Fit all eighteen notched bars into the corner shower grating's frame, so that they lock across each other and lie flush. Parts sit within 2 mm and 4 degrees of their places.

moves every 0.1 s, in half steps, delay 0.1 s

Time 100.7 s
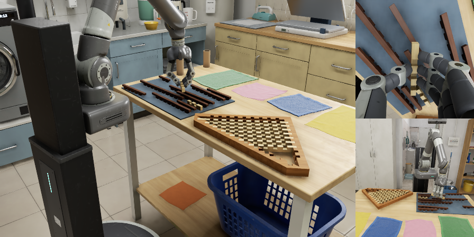C524 R500629639507600501600493503008t500483675i530514678m500514678r470515677e442498582

R563500392498542500500
R563500392498544500500
R563498392498544500500
R563500392498544500500
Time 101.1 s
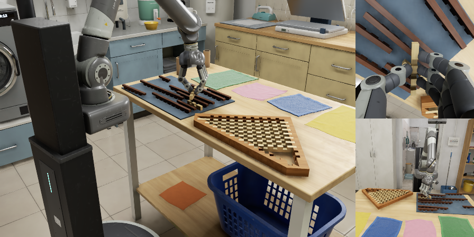C524 R514629615507600498595493469008t500483675i530514678m500514678r470515677e445496576

R563500392498544498500
R563500390498546498500
R561500390500546500500
R563500392500544500500
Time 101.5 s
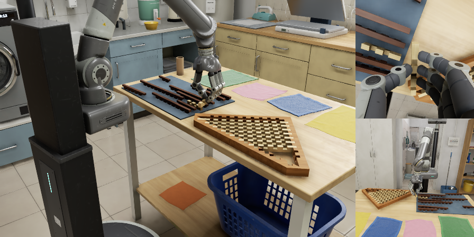C524 R528629590506600496578493438008t500483675i530514678m500514678r470515677e451497572

R563500392498542500500
R563498392498544500500
R563498392498544498500
R563500390498542498500
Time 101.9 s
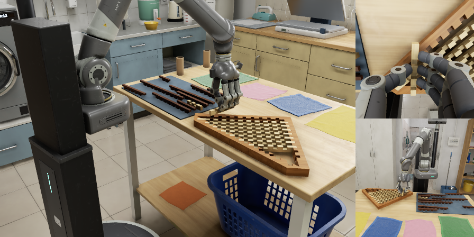C524 R540629569504600494556493418008t500483675i530514678m500514678r470515677e458500571

R563500390498540500500
R563500392500538500500
R563500392500538498500
R561500390498536498500
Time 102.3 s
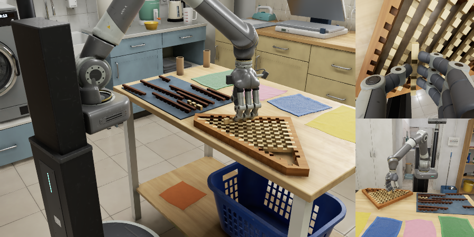C524 R556629541502600493525492403008t500483675i530514678m500514678r470515677e473508567

R561500390498534500500
R563500392498532500500
R561502392498530498500e560548452
R556506399500526498500
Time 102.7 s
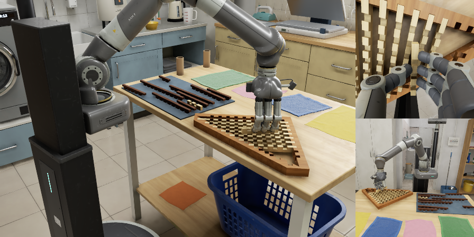C524 R570629517499600491500491400008t500483675i530514678m500514678r470515677e488519558

R550510410500522498500
R536520439498514498500
R521524467498508498500
R508516487
